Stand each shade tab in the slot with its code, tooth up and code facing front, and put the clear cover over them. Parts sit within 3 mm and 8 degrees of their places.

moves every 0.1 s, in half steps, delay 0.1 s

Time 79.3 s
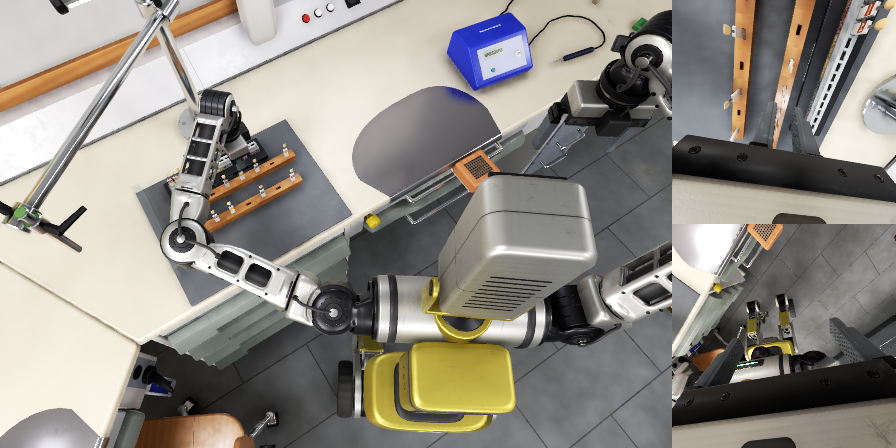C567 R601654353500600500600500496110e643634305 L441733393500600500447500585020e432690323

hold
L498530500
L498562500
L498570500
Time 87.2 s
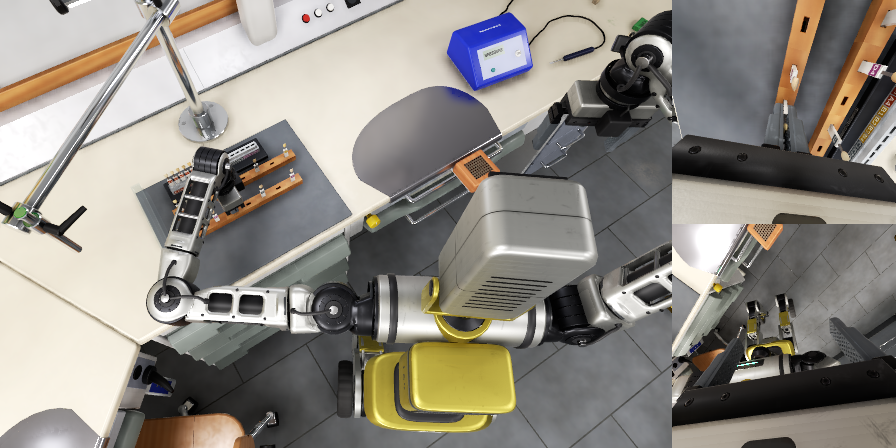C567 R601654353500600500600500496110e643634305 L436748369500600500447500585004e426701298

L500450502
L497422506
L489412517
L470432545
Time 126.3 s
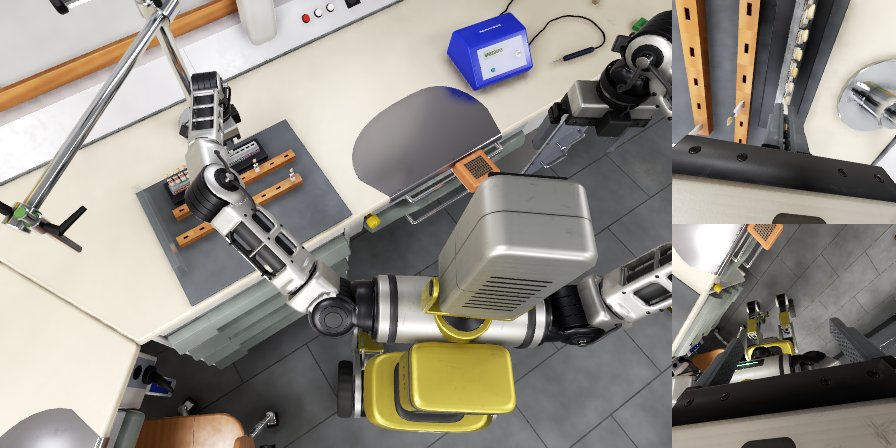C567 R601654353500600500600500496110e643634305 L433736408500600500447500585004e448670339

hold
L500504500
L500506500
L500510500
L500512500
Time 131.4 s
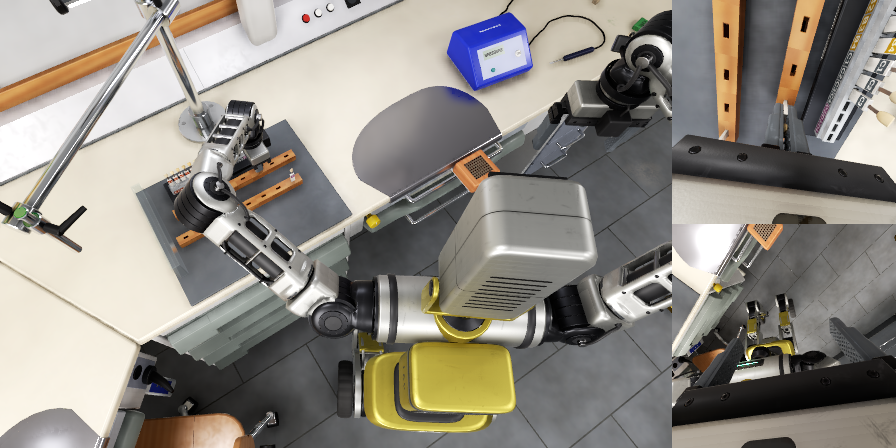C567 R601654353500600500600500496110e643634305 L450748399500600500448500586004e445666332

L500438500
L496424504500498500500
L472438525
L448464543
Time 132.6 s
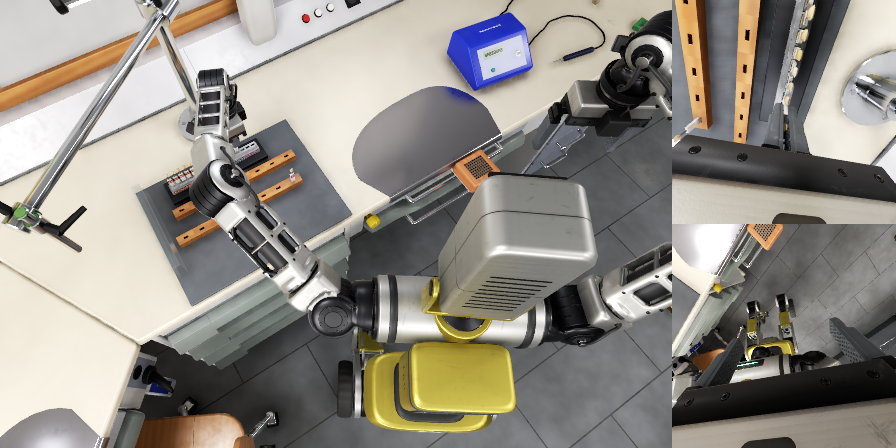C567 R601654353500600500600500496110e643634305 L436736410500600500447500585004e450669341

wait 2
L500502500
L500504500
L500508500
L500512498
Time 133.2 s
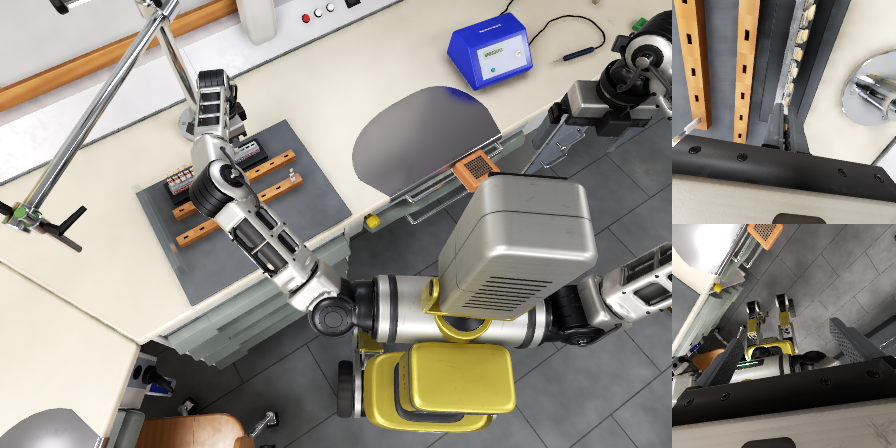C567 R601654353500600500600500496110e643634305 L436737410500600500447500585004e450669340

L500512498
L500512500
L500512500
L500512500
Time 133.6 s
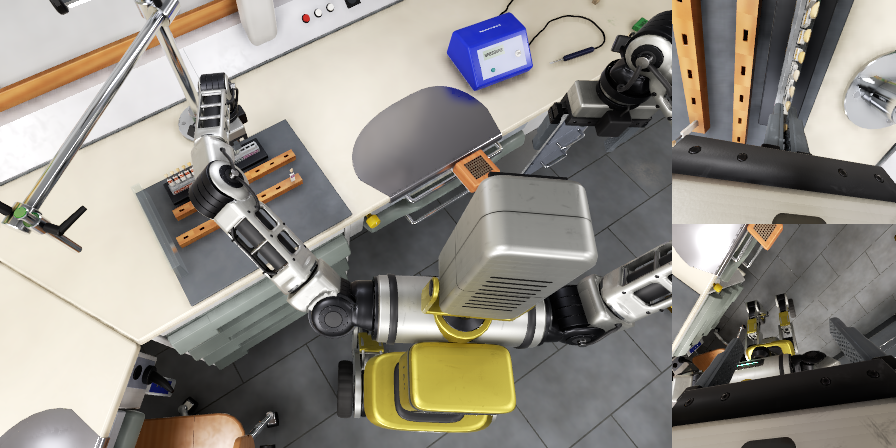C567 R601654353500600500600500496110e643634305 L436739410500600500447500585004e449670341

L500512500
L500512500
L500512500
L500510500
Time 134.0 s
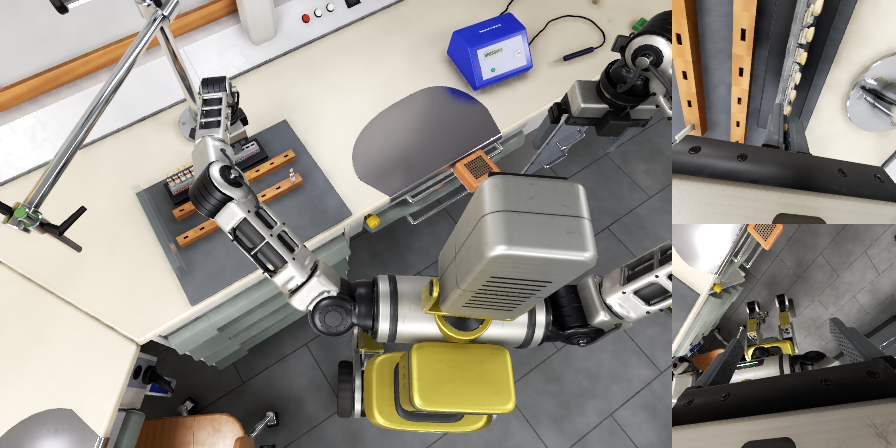C567 R601654353500600500600500496110e643634305 L436742410500600500447500585004e449671341

L500512500
L500510500
L500506500
hold
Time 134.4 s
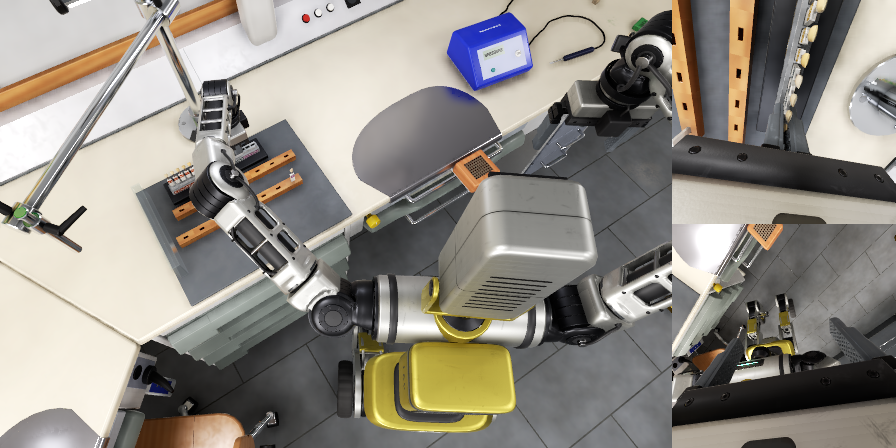C567 R601654353500600500600500496110e643634305 L436744410500600500447500585004e449672341

hold
L500500500500500500516
hold
hold
L500500500
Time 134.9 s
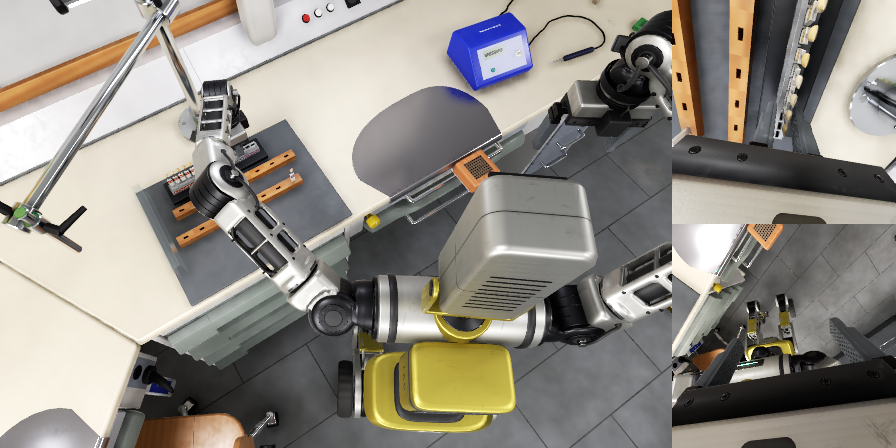C567 R601654353500600500600500496110e643634305 L436744410500600500447500585020e449672341

L500494500
L500474500
L502448500
L504420500
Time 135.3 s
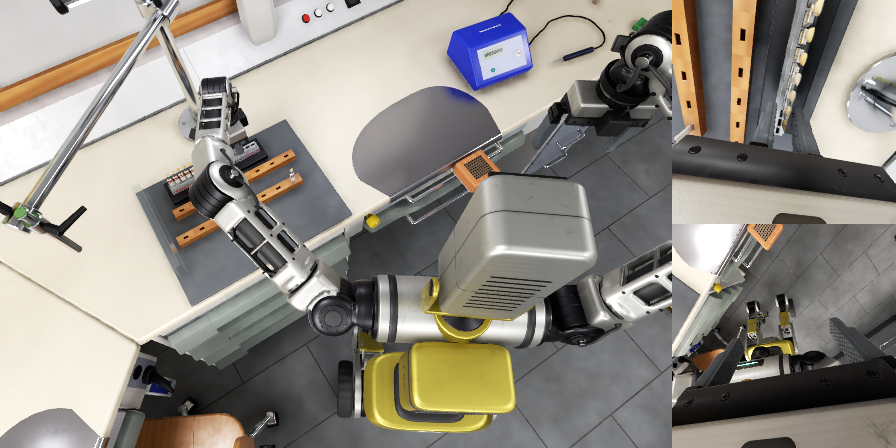C567 R601654353500600500600500496110e643634305 L436740410500600500447500585020e449671341

L515412493
L544432480
L569460466
L584482456
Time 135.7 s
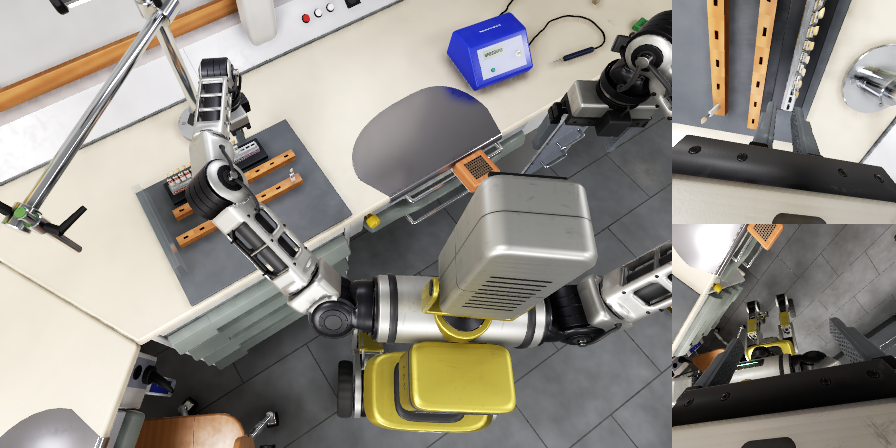C567 R601654353500600500600500496110e643634305 L443725407500600500447500585020e451663337

L590496454
L594506455e497476468
L592514455e494486476
L583528460e489502487
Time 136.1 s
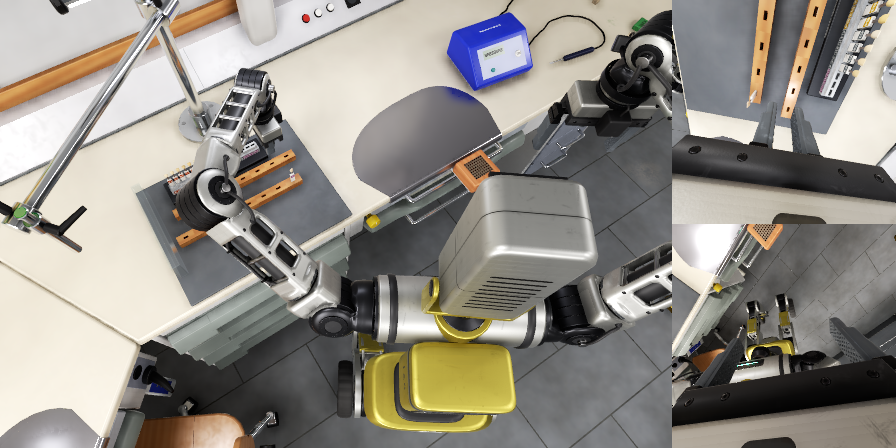C567 R601654353500600500600500496110e643634305 L462724398499600500447499585020e450656328

L565538468e492508497
L539542482
L515534493500502498500
L502518498
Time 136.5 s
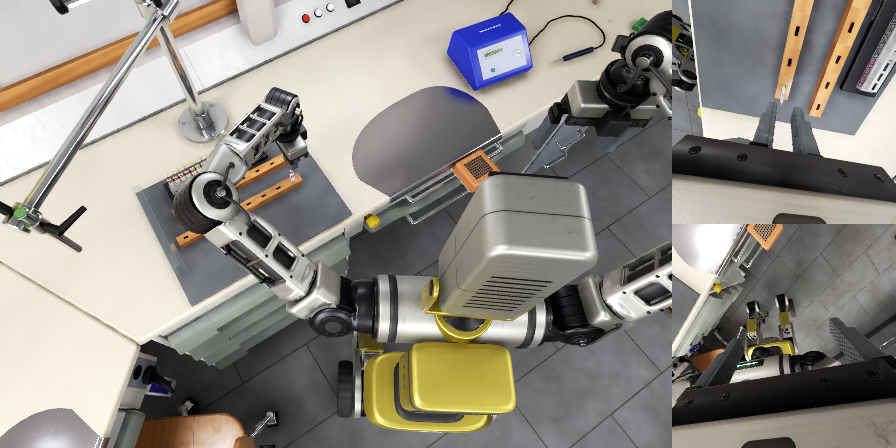C567 R601654353500600500600500496110e643634305 L474732392499600500447500585020e449656327

hold
L500500500
hold
L500510500
L498538500
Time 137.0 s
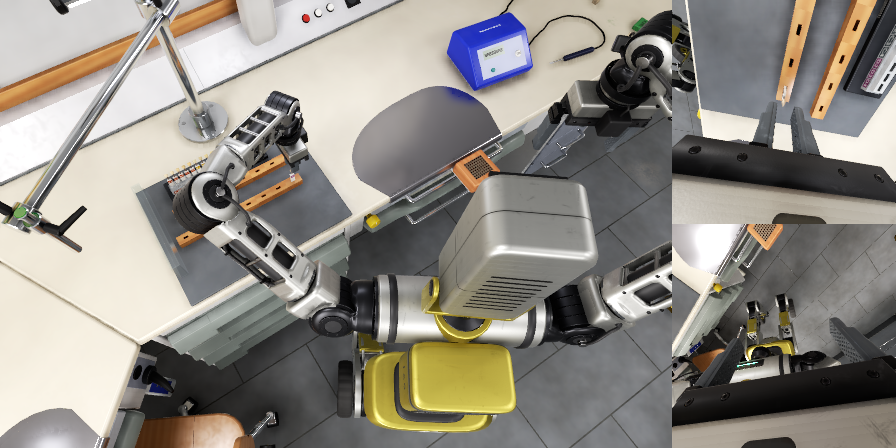C567 R601654353500600500600500496110e643634305 L474733392500600500448500585020e448657328

L498562500
L500566500
L500552500500498500500
L500528500
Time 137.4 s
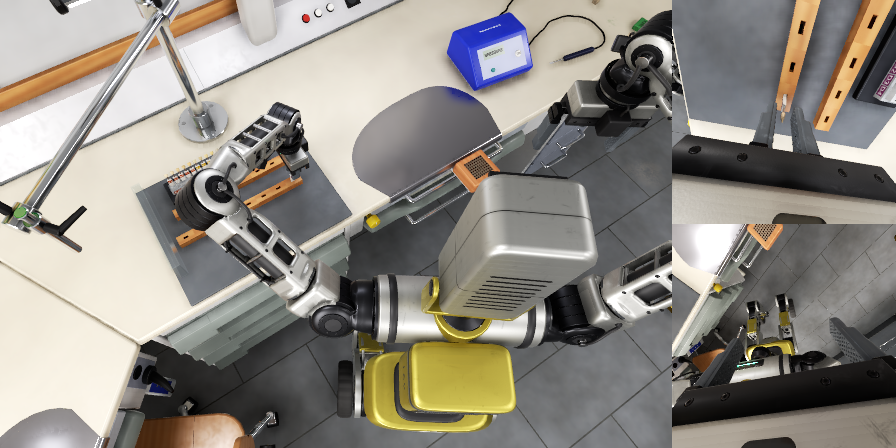C567 R601654353500600500600500496110e643634305 L474744392500600500448500585020e448660331

L500510500
hold
hold
L500500500500500500480
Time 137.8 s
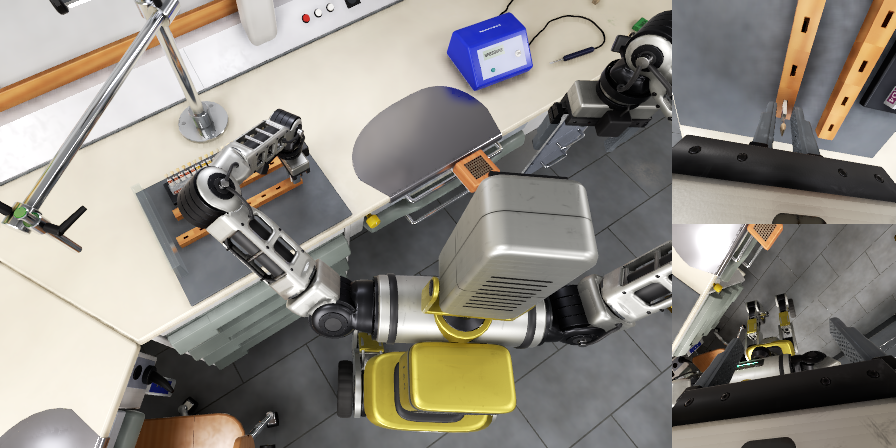C567 R601654353500600500600500496110e643634305 L474748392500600500447500585020e448661332

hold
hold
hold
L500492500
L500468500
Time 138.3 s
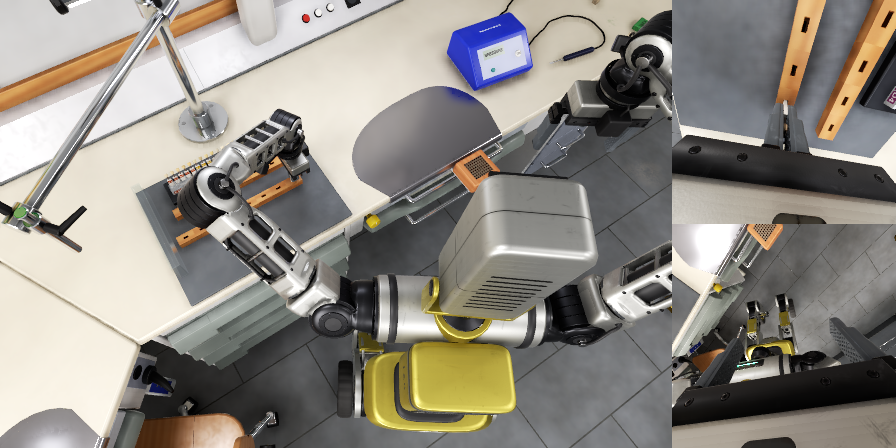C567 R601654353500600500600500496110e643634305 L474748392500600500447500585004e448661332

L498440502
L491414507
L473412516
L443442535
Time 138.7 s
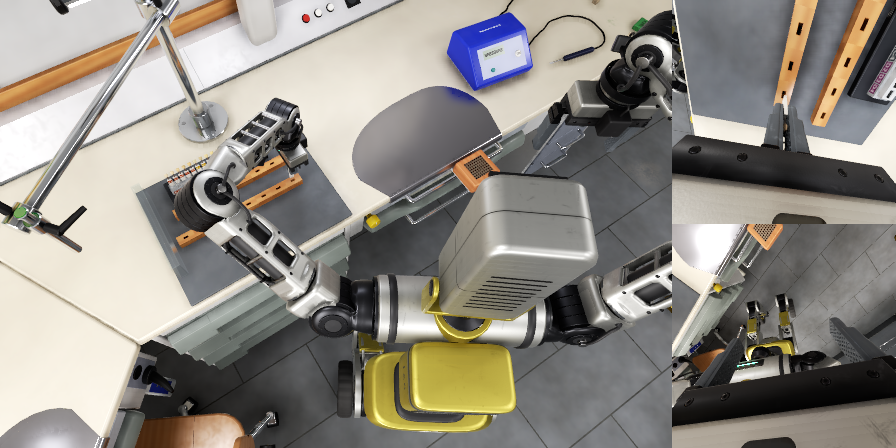C567 R601654353500600500600500496110e643634305 L473736392500600500447500585005e448658329

L414480552
L401500557
L401506557
L407516557
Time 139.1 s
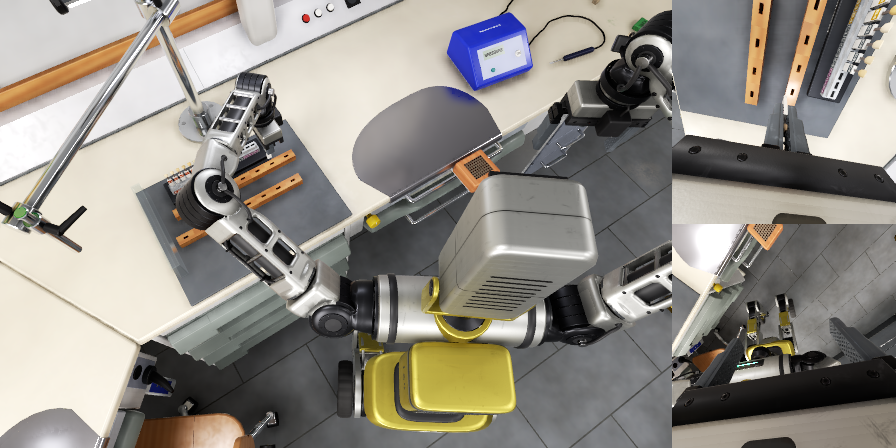C567 R601654353500600500600500496110e643634305 L457729402501600499447501585004e448661332

L418528550
L447536531
L475534514
L492520505
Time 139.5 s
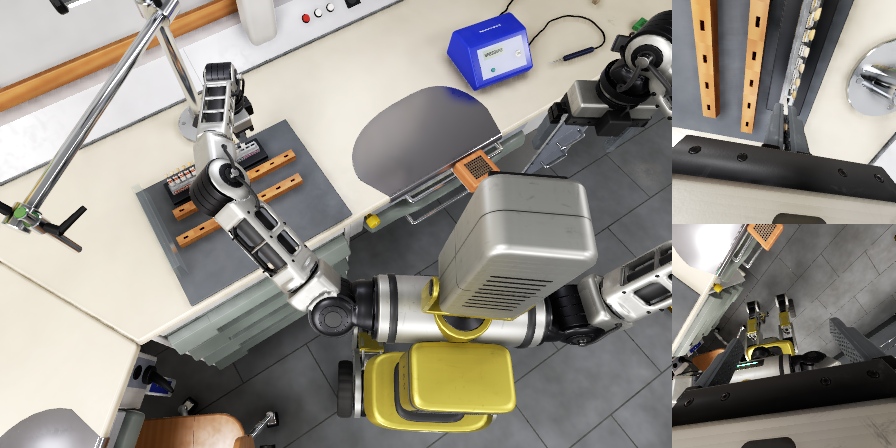C567 R601654353500600500600500496110e643634305 L440734411501600499447501585004e450669341

hold
hold
hold
L500502502
L500504502
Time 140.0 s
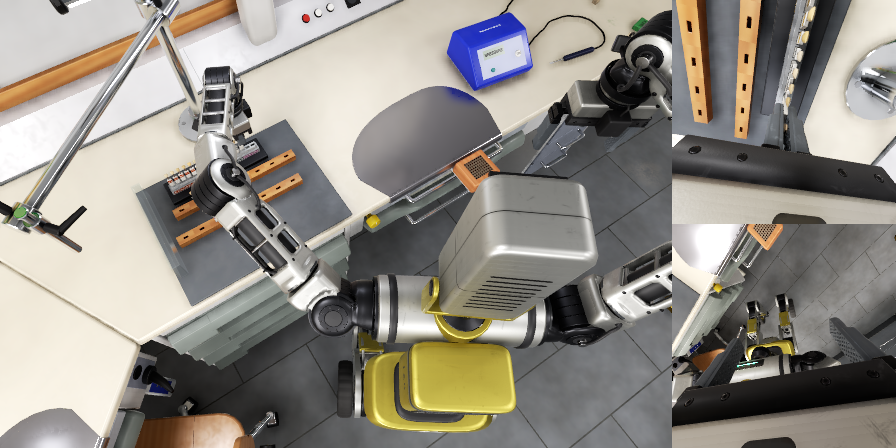C567 R601654353500600500600500496110e643634305 L439736412500600500447500585004e450670342

L500508500
L500510500
L500512500
L500512500
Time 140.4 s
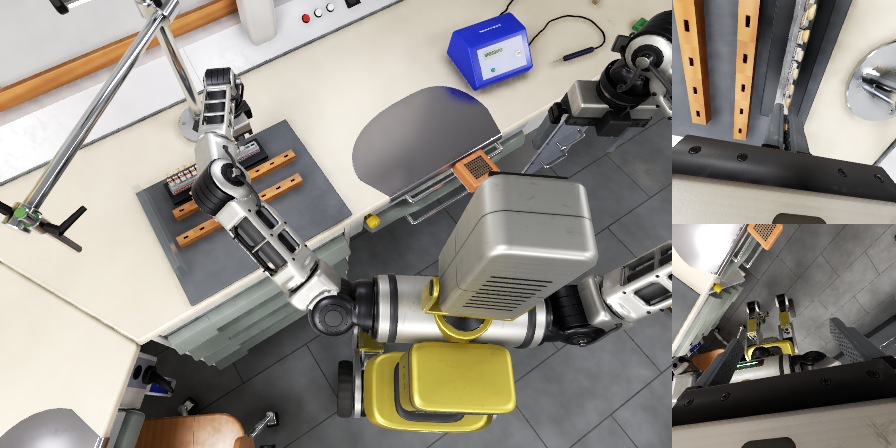C567 R601654353500600500600500496110e643634305 L439738412500600500447500585004e450671342

L500512500
L500512500
L500512500
L500512500
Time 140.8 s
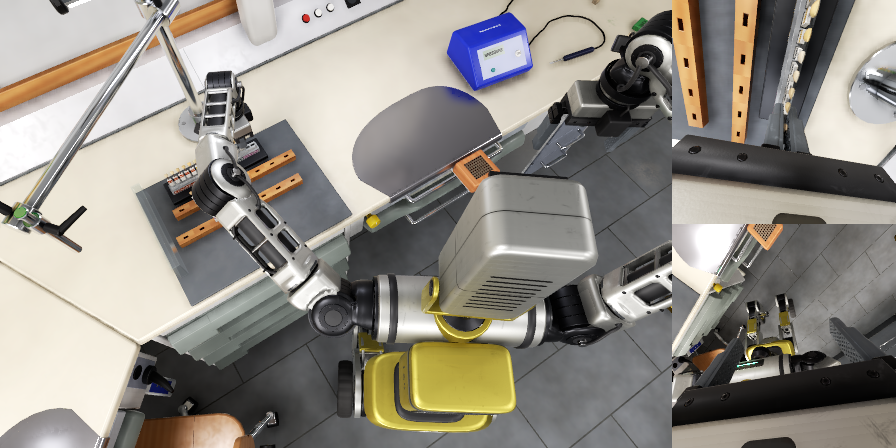C567 R601654353500600500600500496110e643634305 L439740412500600500447500585004e450671342

L500512500
L500512500
L500512500
L500510500
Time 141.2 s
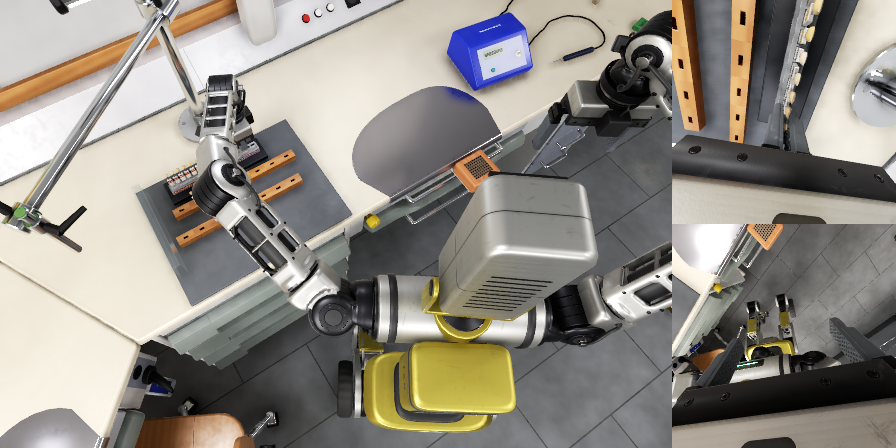C567 R601654353500600500600500496110e643634305 L439743412500600500447500585004e450672343

L500506500
hold
hold
L500502500500500500516
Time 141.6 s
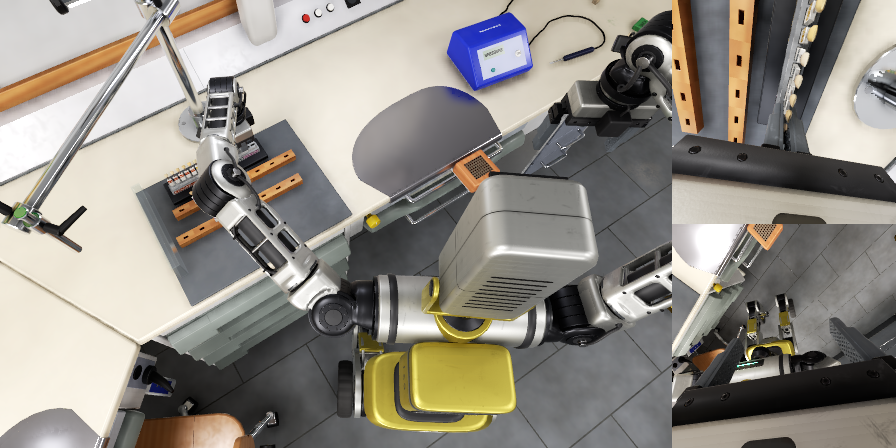C567 R601654353500600500600500496110e643634305 L440744412500600500447500585004e450673343

hold
hold
hold
L500496500
L500476500
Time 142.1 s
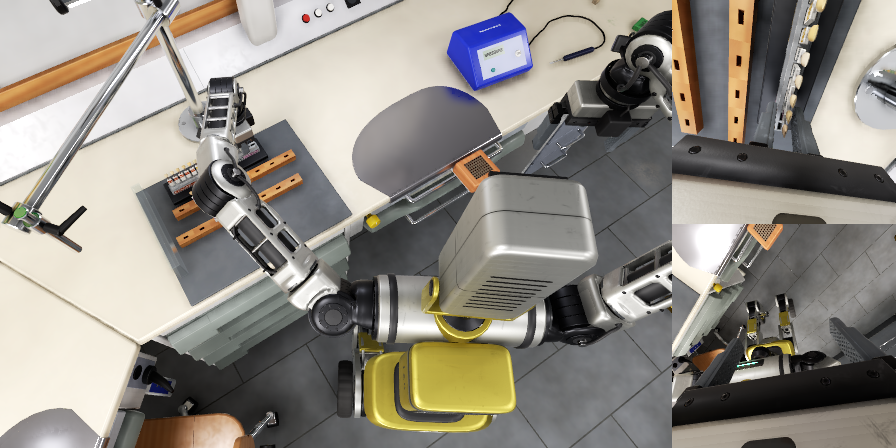C567 R601654353500600500600500496110e643634305 L440744412500600500447500585020e450673343

L500448500
L499418492
L496404478
L485428445
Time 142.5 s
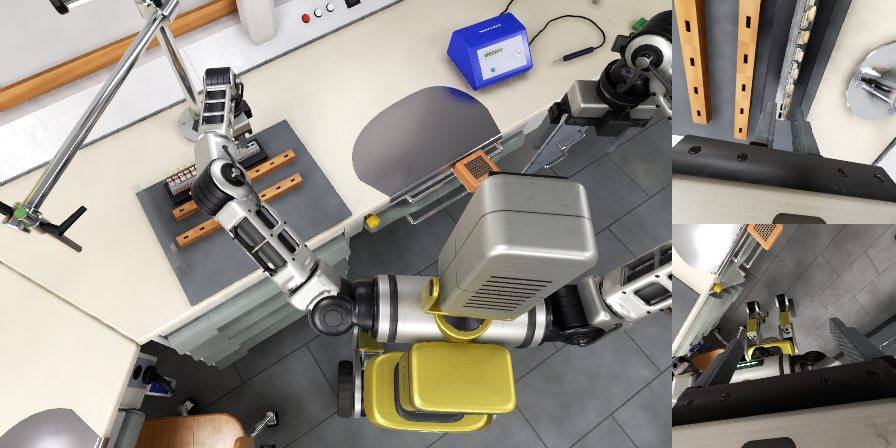C567 R601654353500600500600500496110e643634305 L439734412500600500447500585020e450669341

L476466412
L470492392e434502390
L472500390
L475504400
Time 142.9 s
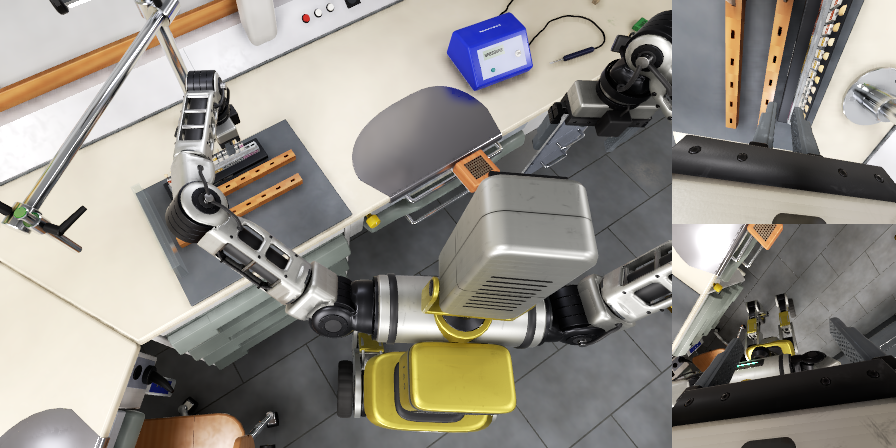C567 R601654353500600500600500496110e643634305 L435724395500600500447500585020e441664323

L478504412e454552414
L481508419e461562423
L481516427e474548432
L484522433e492510438
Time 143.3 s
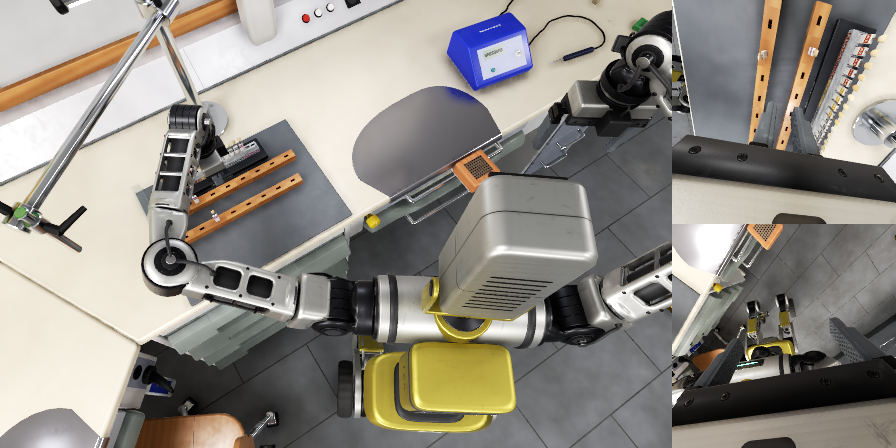C567 R601654353500600500600500496110e643634305 L430725376500600501447499585020e431675303

L487528441e503488444
L490534459e504490459
L494536478
L497524492
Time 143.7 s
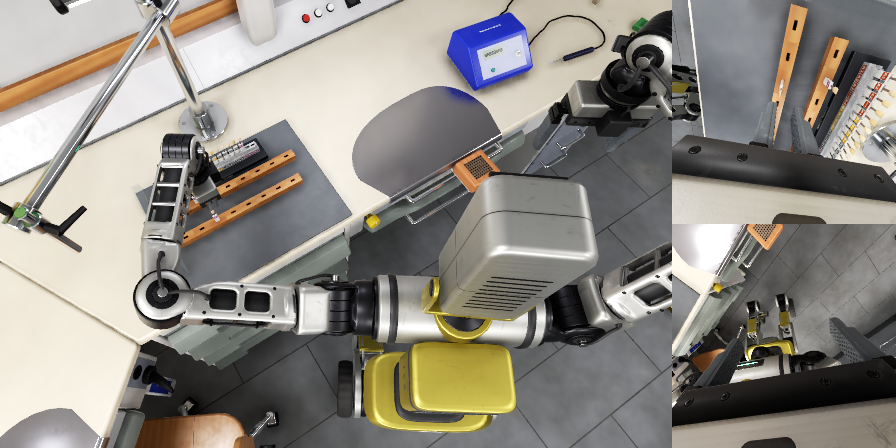C567 R601654352500600500600500496110e643634305 L427730364500600500447500585020e430675292

hold
hold
hold
L500532500
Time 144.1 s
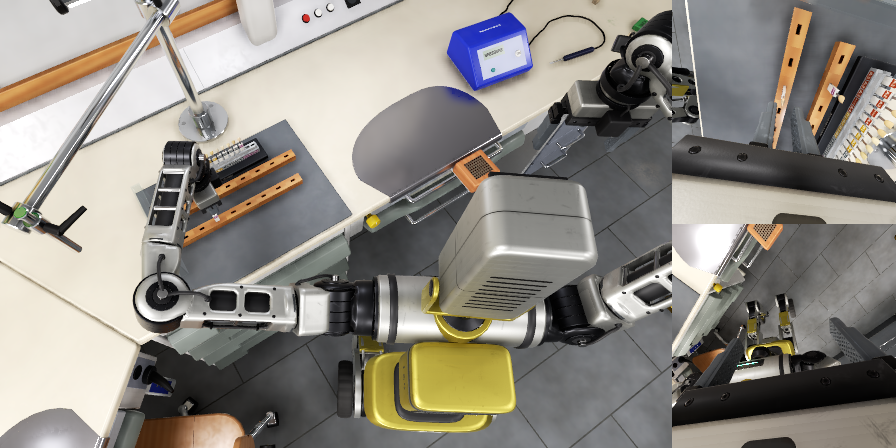C567 R601654353500600500600500496110e643634305 L427733363500600500447500585020e430675291

L500562498
L500568500
L500554500
L500534500
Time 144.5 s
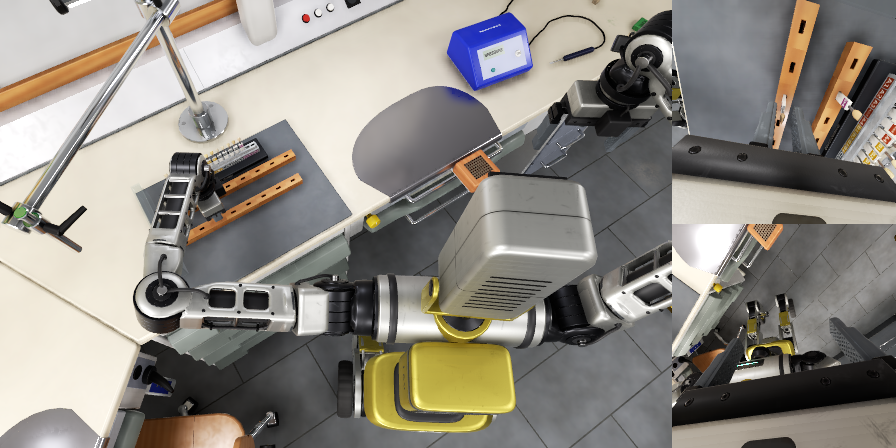C567 R601654353500600500600500496110e643634305 L427745363500600500447500585020e429677292

L500514500
hold
hold
L500500500500502500480
hold
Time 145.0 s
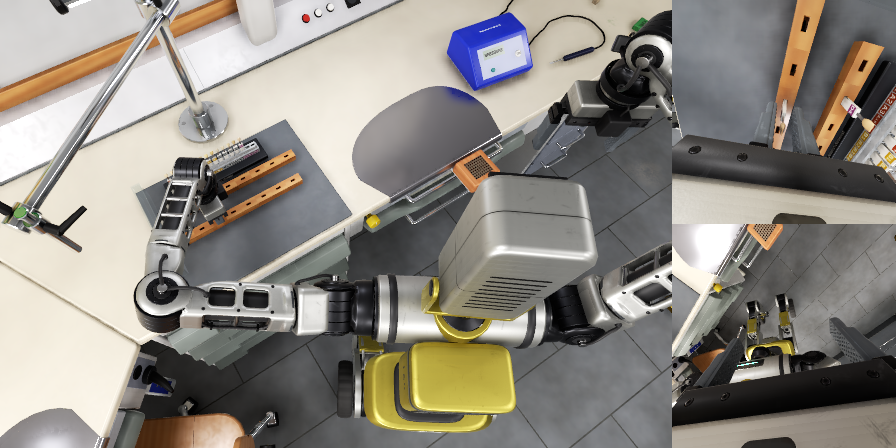C567 R601654353500600500600500496110e643634305 L427748363500600500447500585020e429679292

L500500500500500500500
hold
L500496500
L500474500
L500444500
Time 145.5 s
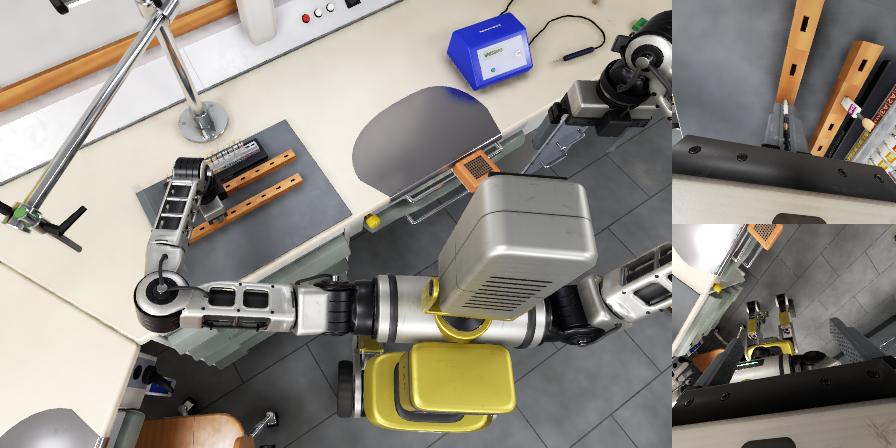C567 R601654353500600500600500496110e643634305 L427748363500600500448500585004e429678292

L503416508
L506404518
L511418535
L514438549e501498552
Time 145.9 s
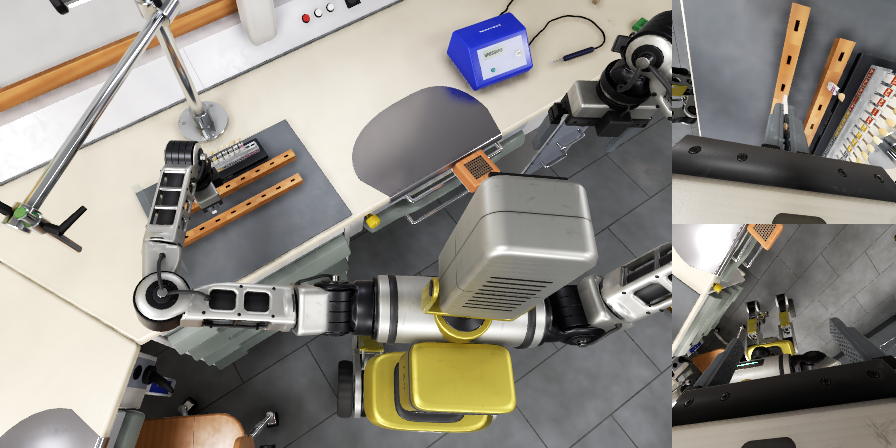C567 R601654353500600500600500496110e643634305 L427732365500600500448500585004e429676293

L515450557e519454558
L522454570e536428567
L528456584
L531468596
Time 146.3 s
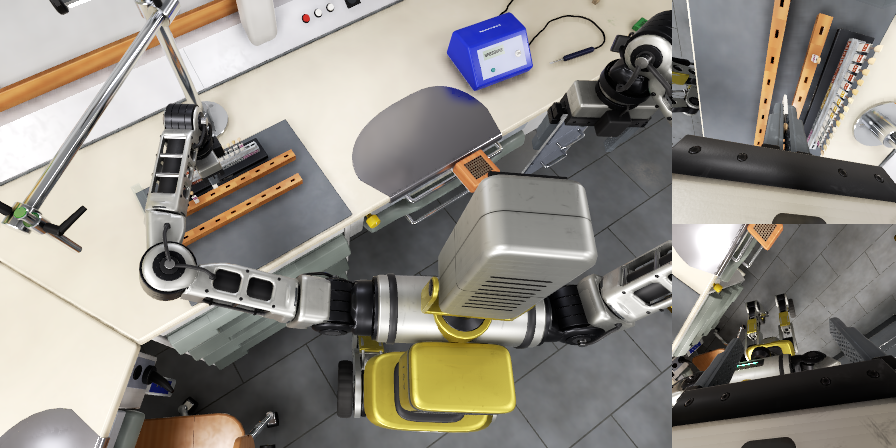C567 R601654353500600500600500496110e643634305 L431719377500600499448501585004e433669305

L532480604
L532490608
L532500608
L529522594
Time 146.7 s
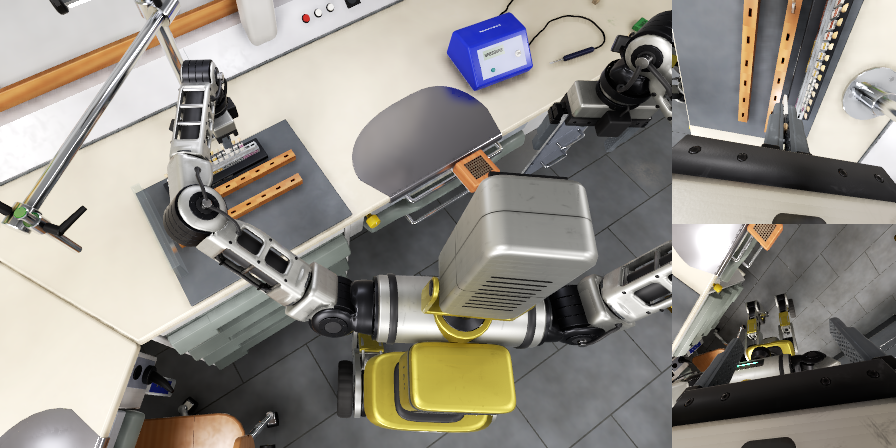C567 R601654353500600500600500496110e643634305 L438714398500600499448501585004e445661327

L521544574
L510572545
L502590518e489536515
L498582502
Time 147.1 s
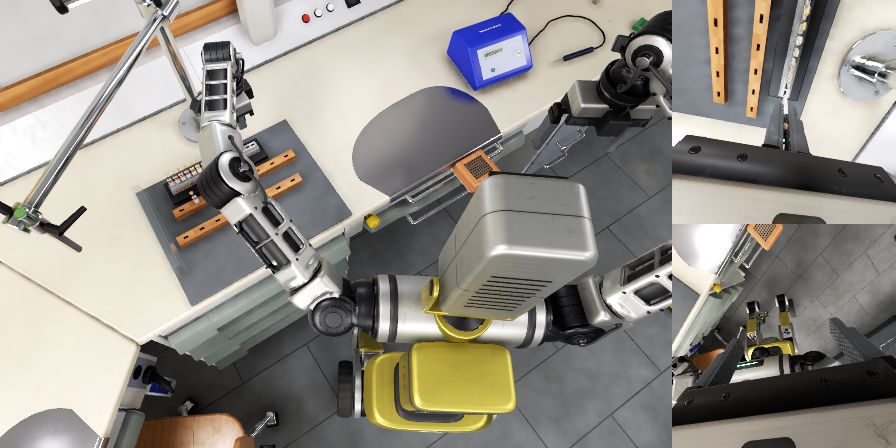C567 R601654353500600500600500496110e643634305 L443723414500600499448501585004e454666343

L496556500
L498528500
hold
hold
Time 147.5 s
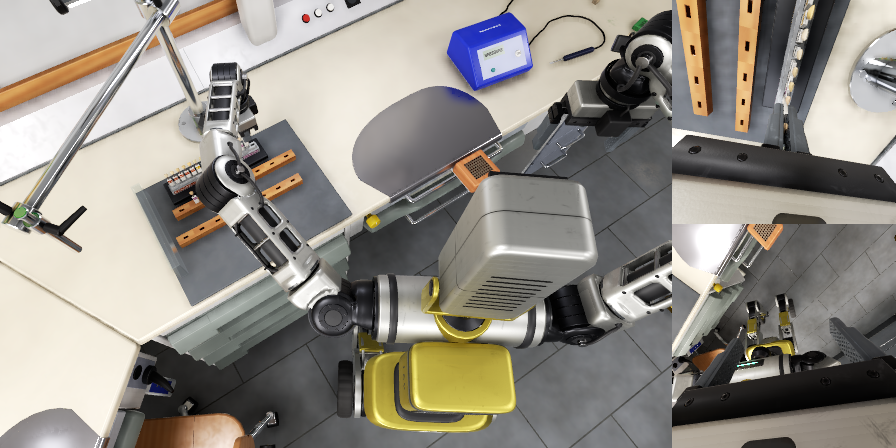C567 R601654353500600500600500496110e643634305 L443736414500600500448500585004e452670344

hold
L500500500
hold
L500502500
L500504500
L500508500
L500510500
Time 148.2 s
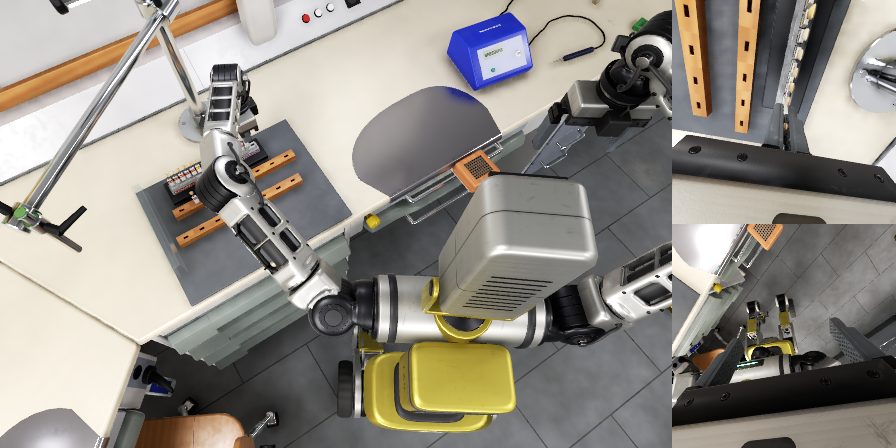C567 R601654353500600500600500496110e643634305 L443737414500600500448500585004e452671344

L498512500
L498512500
L500512500
L500510500
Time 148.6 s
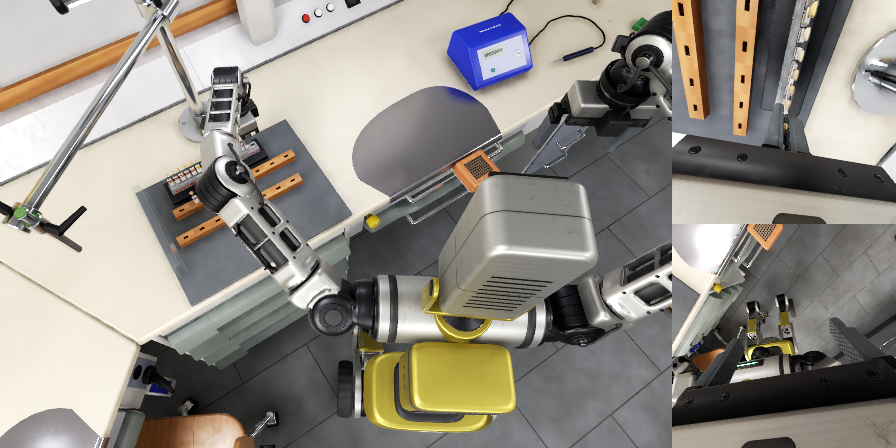C567 R601654353500600500600500496110e643634305 L443739414500600500448500585004e451671344

L500510500
L500512500
L500512500
L500512500
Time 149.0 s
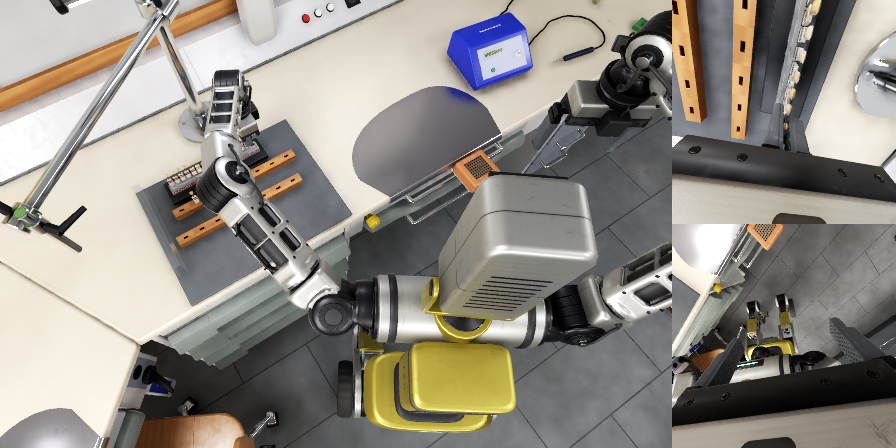C567 R601654353500600500600500496110e643634305 L443741414500600500448500585004e451672344

L500512500
L500512500
hold
hold
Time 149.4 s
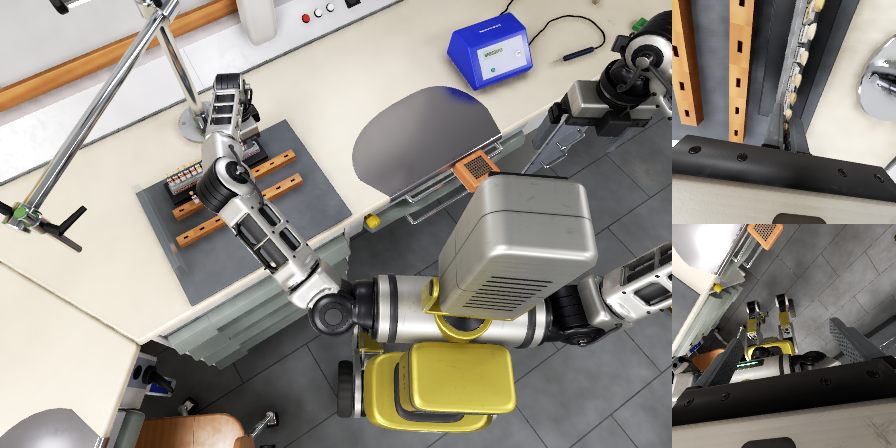C567 R601654353500600500600500496110e643634305 L443744414500600500448500585004e451673345

L500502500500500500516
hold
hold
hold
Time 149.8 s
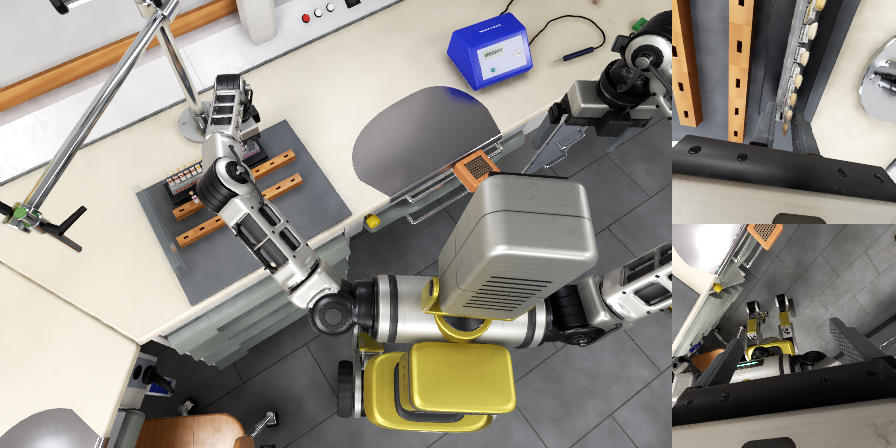C567 R601654353500600500600500496110e643634305 L443744414500600500448500585020e451673345

L500494500
L500472500
L498446498
L493418491
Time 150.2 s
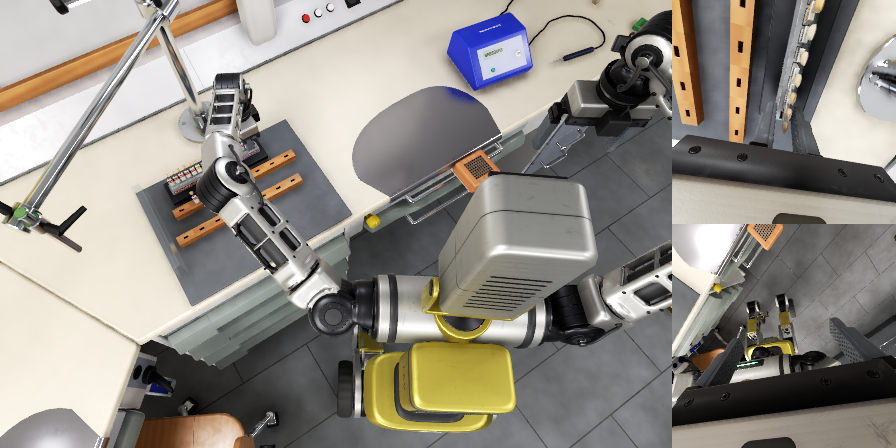C567 R601654353500600500600500496110e643634305 L443742414500600500448500585020e451672344

L482410478
L461436451
L441474427
L432494416
